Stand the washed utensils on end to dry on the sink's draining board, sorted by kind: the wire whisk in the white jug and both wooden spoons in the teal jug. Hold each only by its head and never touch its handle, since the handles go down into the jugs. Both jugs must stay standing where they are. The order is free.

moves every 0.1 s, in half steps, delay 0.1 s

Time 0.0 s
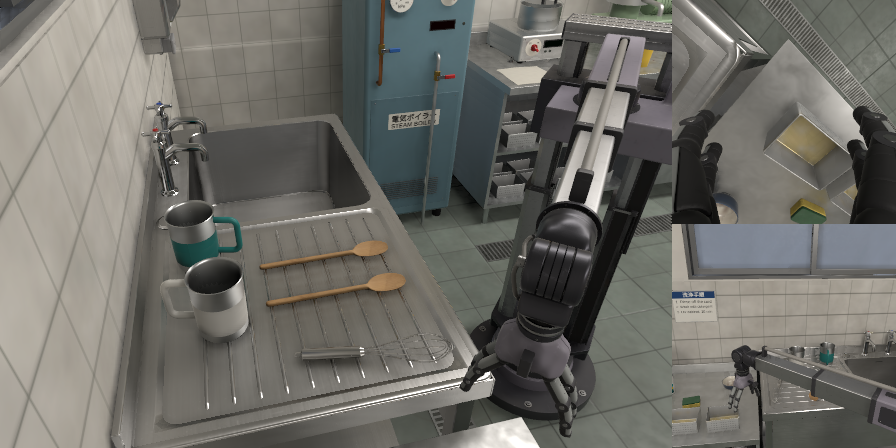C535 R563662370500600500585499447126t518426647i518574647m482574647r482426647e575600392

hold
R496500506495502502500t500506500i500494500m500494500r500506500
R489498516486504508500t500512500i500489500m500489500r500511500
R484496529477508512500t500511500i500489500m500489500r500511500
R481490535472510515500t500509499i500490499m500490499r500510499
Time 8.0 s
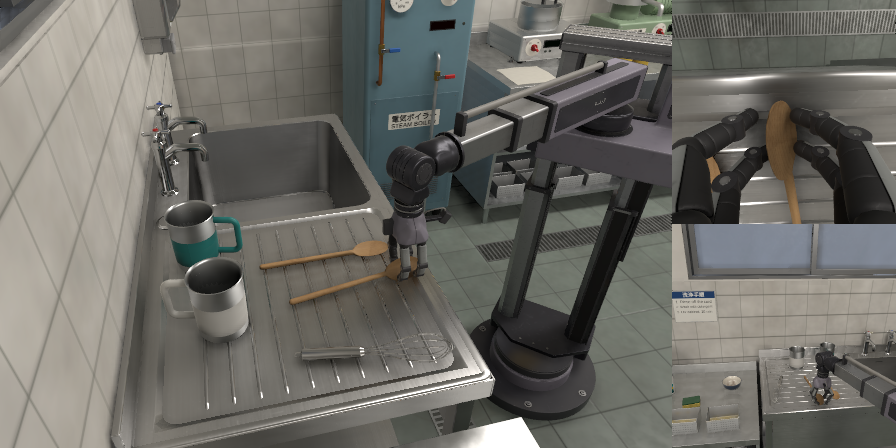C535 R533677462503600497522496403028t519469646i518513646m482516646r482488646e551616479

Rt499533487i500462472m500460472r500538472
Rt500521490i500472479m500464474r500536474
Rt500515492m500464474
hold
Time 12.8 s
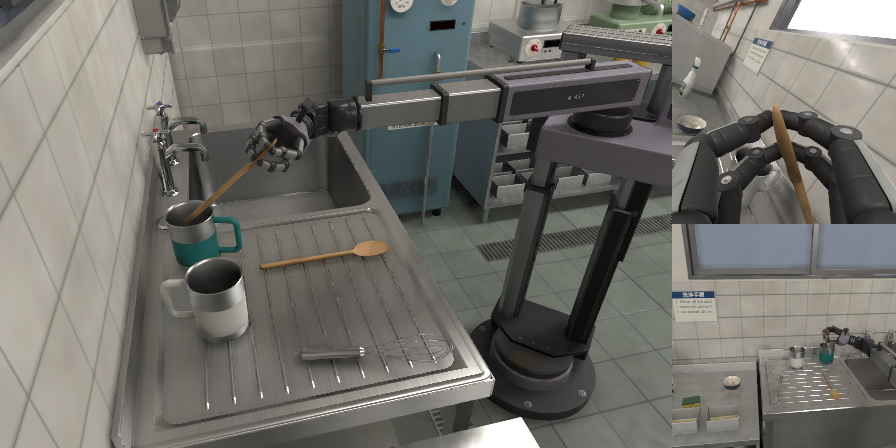C535 R459608469462487409422452540000t518486642i518500640m482508644r482493643e506616530

R448500512489510476500
R447506508492510477500
R446514502497510477500
R449522494501510478500
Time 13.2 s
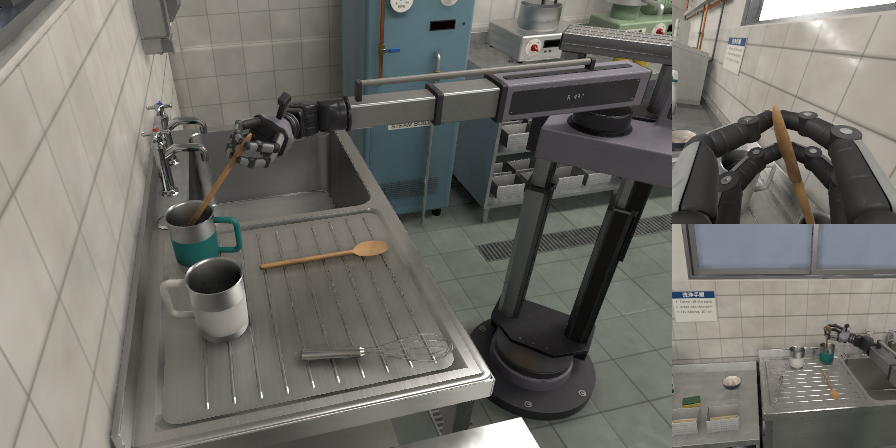C535 R447608471453487413418469548000t518486642i518500640m482508644r482493643e499616530

R452532486507508482500
R462540480514508487500
R473542475519506489500
R486540473519502494500
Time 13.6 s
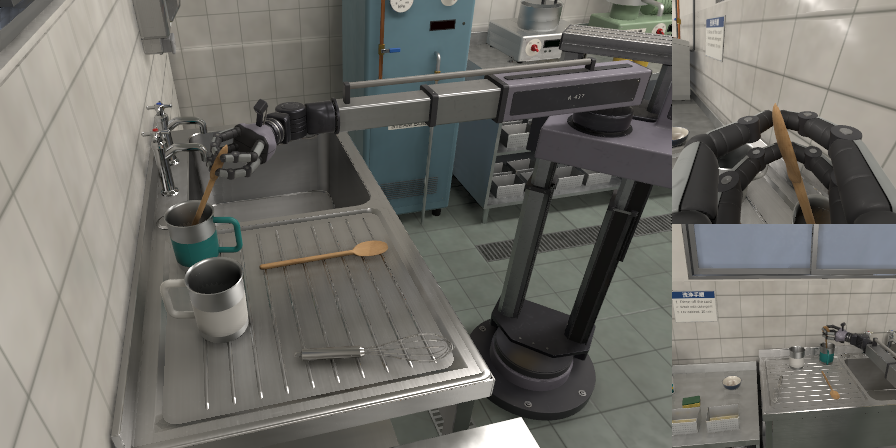C535 R438614468448498415418476551000t518486642i518500640m482508644r482493643e495616526

R493534475518500496500r500535475
R498524481513500499500
R500512491
hold
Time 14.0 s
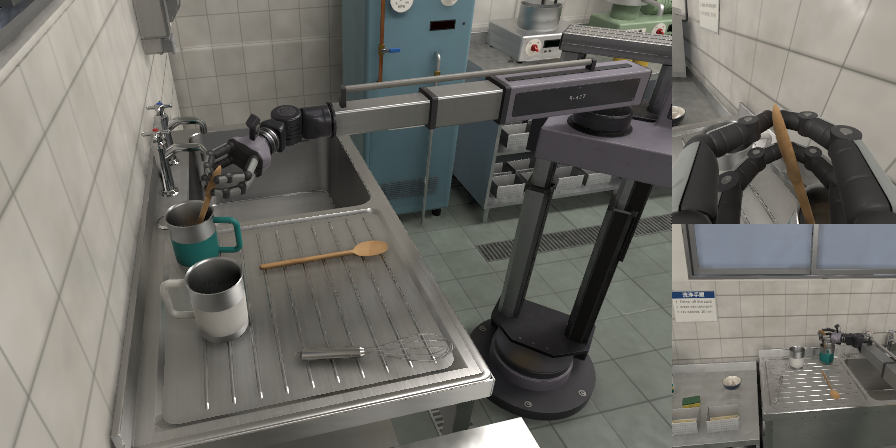C535 R436622463447510416417473549000t518486642i518500640m482508644r482493643e493616521

R500500500500500500500
R500500500
Rt500507497i500485491m500479488r500520490
Rt500501500i500499500m500499500r500501500
Rt500499500i500501500m500501500r500499500
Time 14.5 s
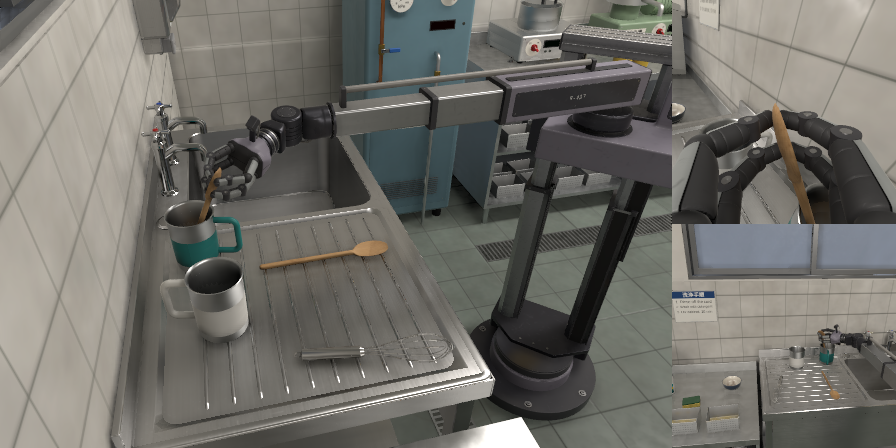C535 R436622463447510416417473549000t518485642i518500641m482508644r482492644e493616521

Rt500499500i500501500m500502500r500499500
Rt500498499i500501499r500499499
Rt500498500i500502500m500502500
Rt500489502i500518503m500514501r500485501
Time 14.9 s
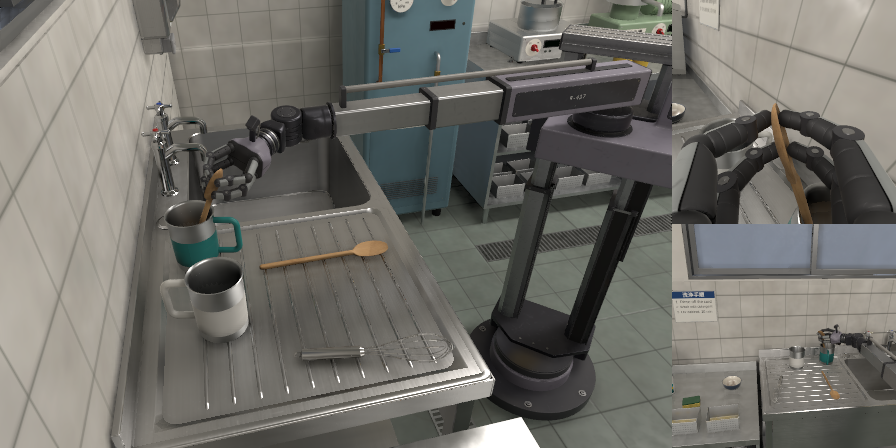C535 R436622463447510416417473549003t518483643i518502641m482510644r482490644e493616521

Rt500481504i500529505m500521502r500474502
Rt500483503i500527504m500520502r500478502
Ri500517502m500513501
Rt500498500i500508501
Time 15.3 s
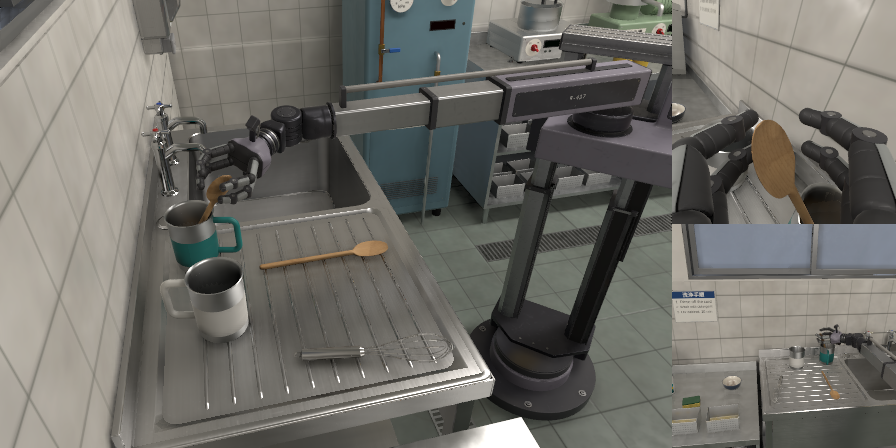C535 R436622463447510416417473549044t518466646i518526645m482528646r482469646e493616521

Rt500501501r500499501
Ri500502501
Rm500501500
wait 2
R523502523502500499500
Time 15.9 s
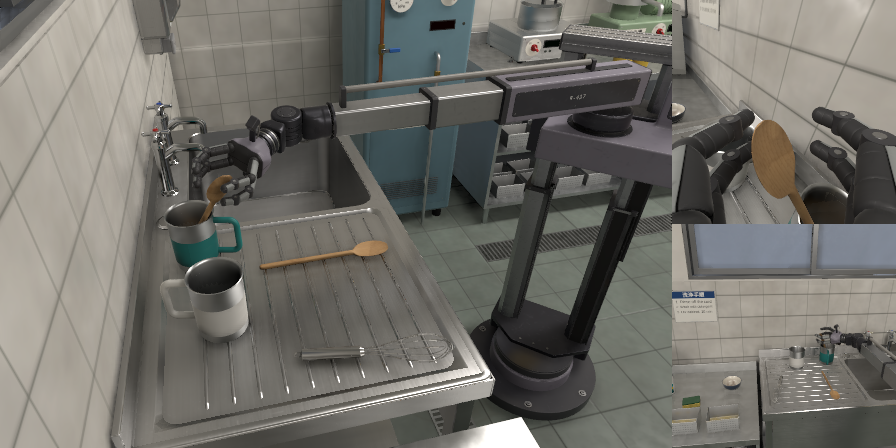C535 R436622463447510416417473549054t518465647i518535647m482534646r482465647e493616521

R548504544503500503500
R571508556510496507500
R578518553518492512500
R579528544525490517500
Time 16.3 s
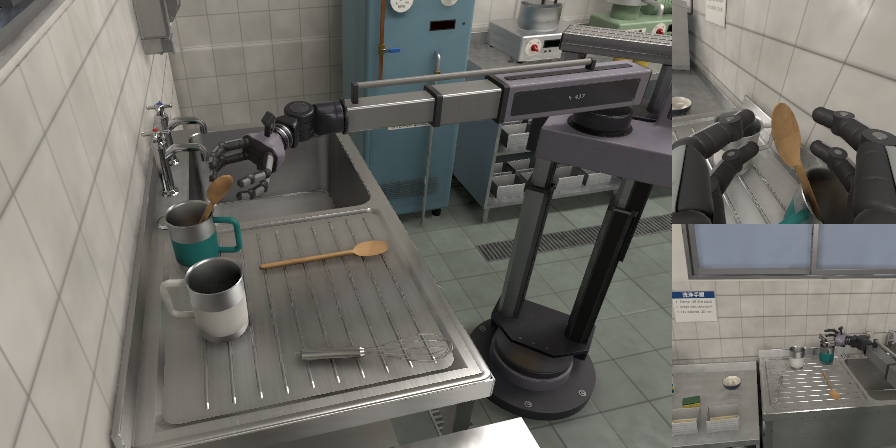C535 R447624472448513416417468546054t518465647i518535647m482534646r482465647e505616531

R572530534529488520500t500503500i500497500m500498501r500503500
R563532522530486519500t500504499i500494499m500495500r500506499
R558536518530486519500t500513497i500481496m500482496r500519496
R558536518530486519500t500502499i500497499m500497499r500503499
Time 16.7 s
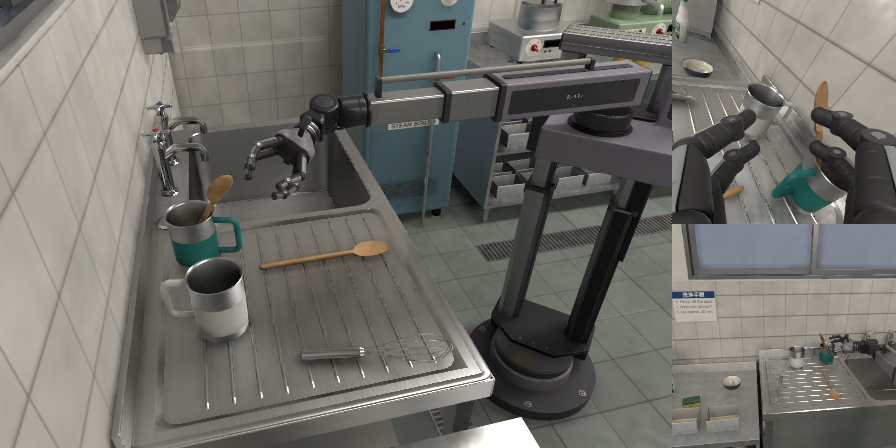C535 R463630479453524415420447529047t518468646i518531646m482531647r482469646e517616536

R556536519530486519500t500498501i500503501m500503501r500496501
R554534518530484517500i500508502
R554536518530484519500
R554534518530486519500
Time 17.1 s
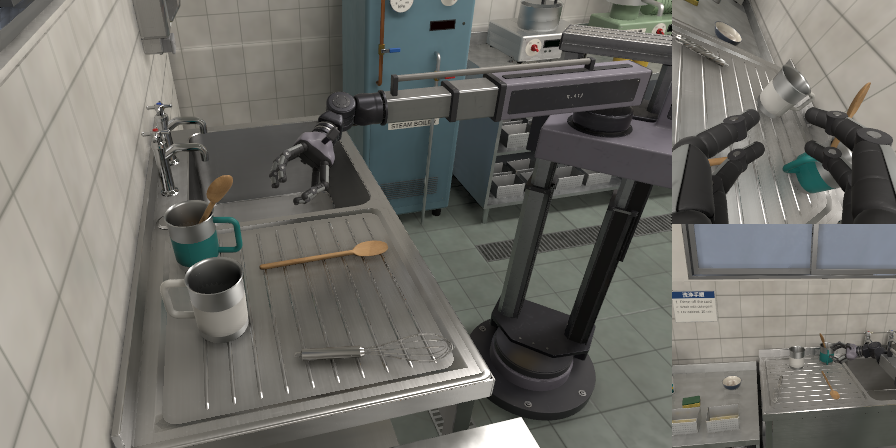C535 R473637482457535416426433510044t518469647i518529646m482530646r482470646e524616538

R554534518530486519500
R554534518530484519500
R551532517530484519500
R550530515530486519500
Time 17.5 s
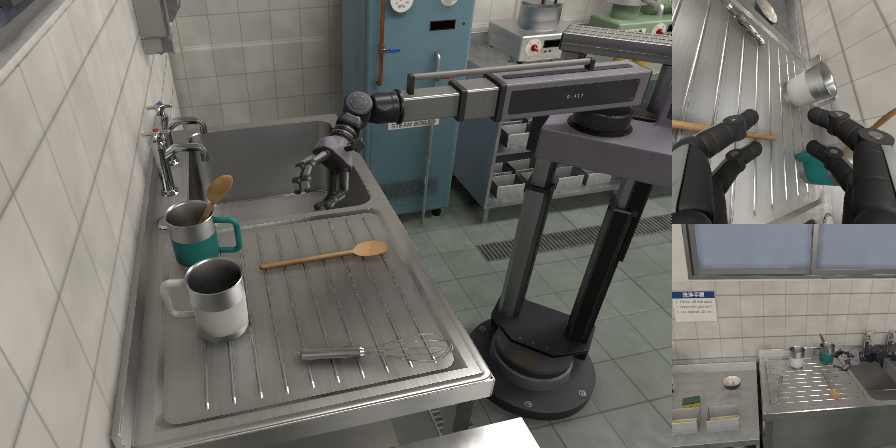C535 R486645487460548422439423484046t518469647i518530647m482531647r482469647e536616540

R550530513530486519500
R549528511530486519500
R548528509530486519500
R545526508530486519500
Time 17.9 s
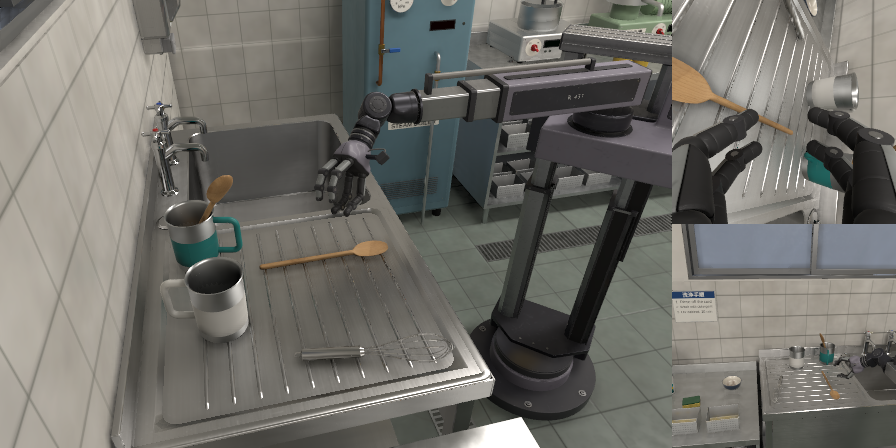C535 R497652490460559430454421460046t518469647i518530647m482531647r482469647e547616538

R543524507530486519500
R542522505530484519500
R541520504530484517500
R538518503530484517500
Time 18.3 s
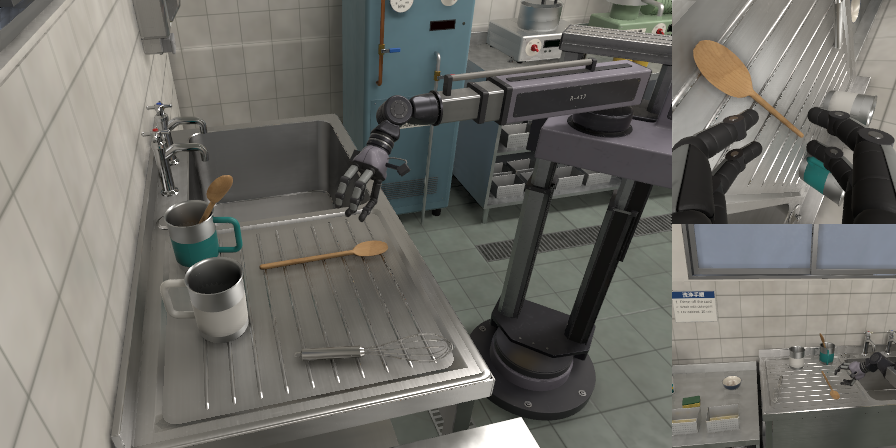C535 R505657491458566438469425441046t518469647i518530647m482531647r482469647e555616536

R536518502530484519500
R533516501530484517500
R530516500529482516500
R526516499529480516500
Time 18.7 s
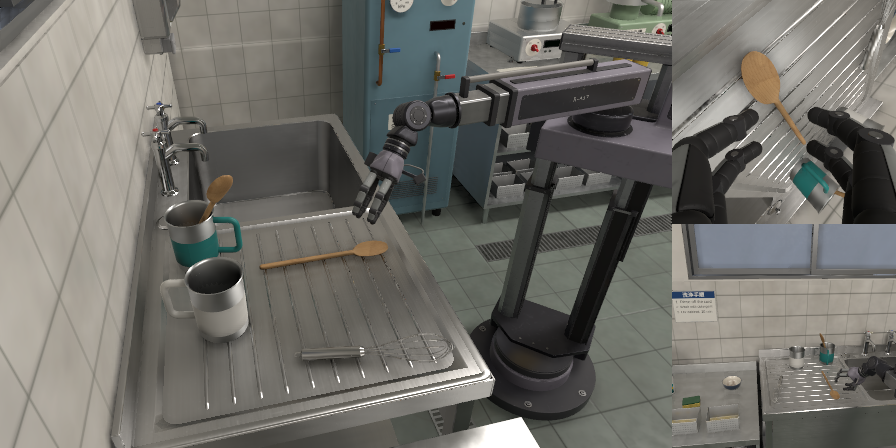C535 R514661492455574449489439421046t518469647i518530647m482531647r482469647e566615531

R521516497528478514500
R518516496529478511500
R515516493530478508500
R511516491529476507500
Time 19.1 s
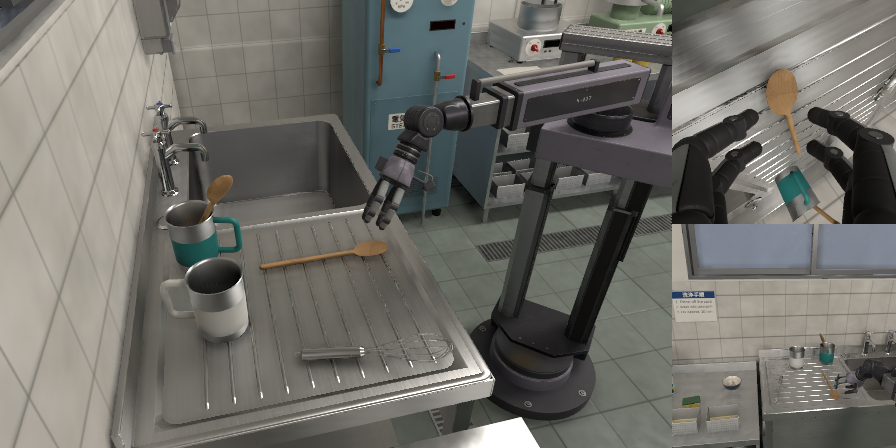C535 R518664492455578457506455411046t518469647i518530647m482531647r482469647e569616527

R509516490528476505500
R506514489526480504500
R504512489521484502500
R503508492513490499500
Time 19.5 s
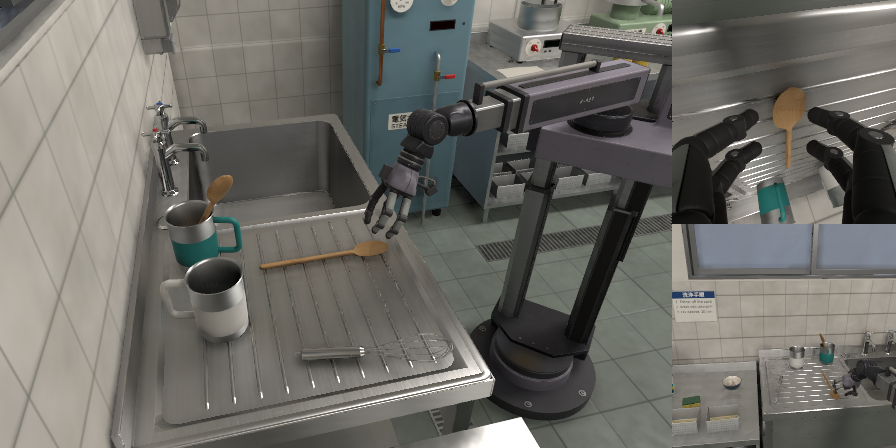C535 R520668489458585468524476406046t518469647i518530647m482531647r482469647e569616519

hold
hold
R500498500500500500500
R498500501
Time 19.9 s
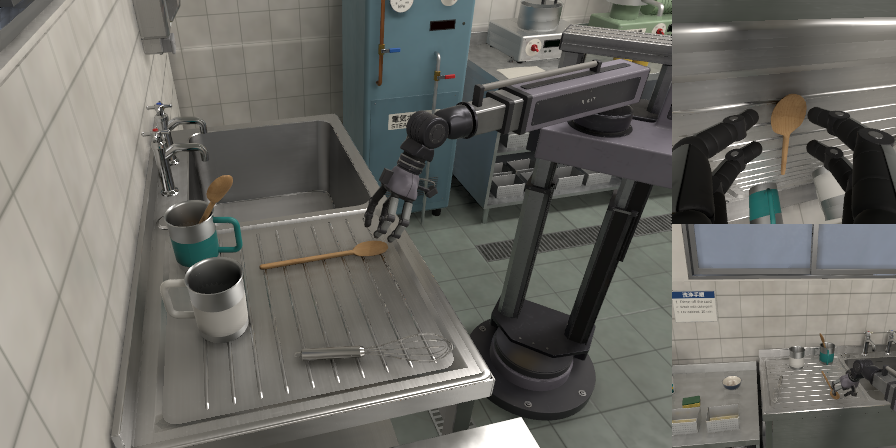C535 R521669489459586470527480406046t518469647i518530647m482531647r482469647e568616518

R492510497505500491500
R483520492510500483500
R479524487514498476500
R479524487516498473500
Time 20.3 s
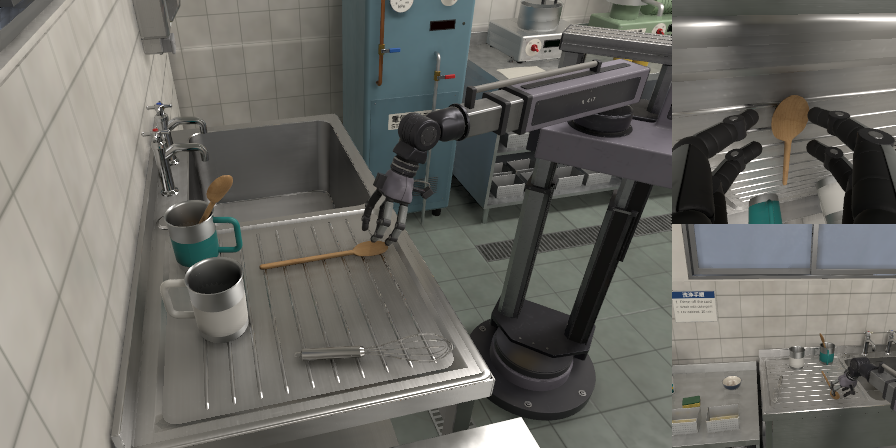C535 R519672488466590474526482405046t518469647i518530647m482531647r482469647e563616516

R482520488517500470500
R484518489518500472500
R488514492516500473500
R490510493515500476500
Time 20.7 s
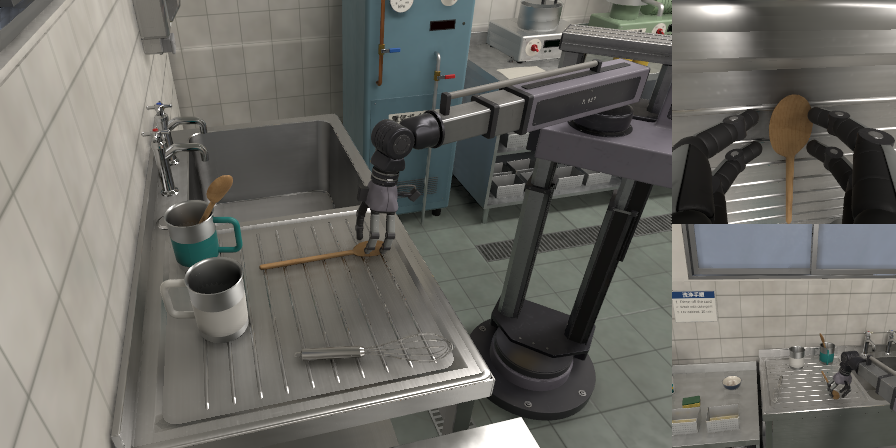C535 R516676486486598486523489403046t518469647i518531647m482531647r482469647e548616507

R493506494513500479500
R496504495510500483500t501500500
R497500499507500490500
hold
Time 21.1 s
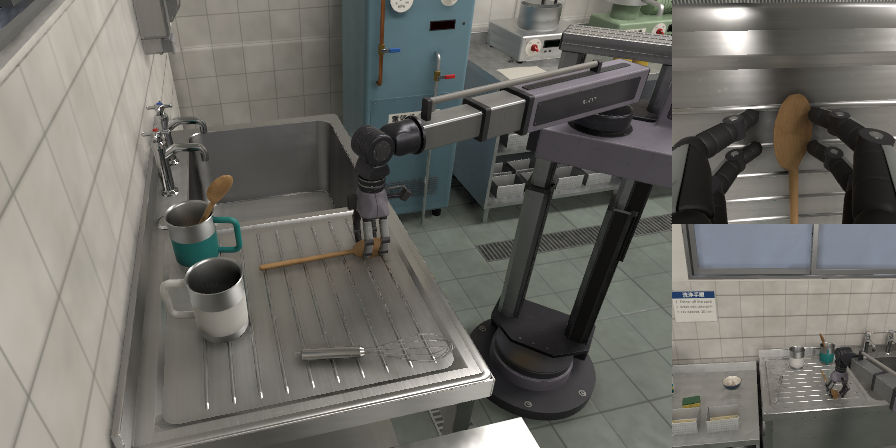C535 R515677485501600495522495403046t519469647i518531646m482531647r482469647e536616499

R500500500
hold
Rt499503500i500497500m500497500r500503500
Rt499505500i500495500m500495500r500505500
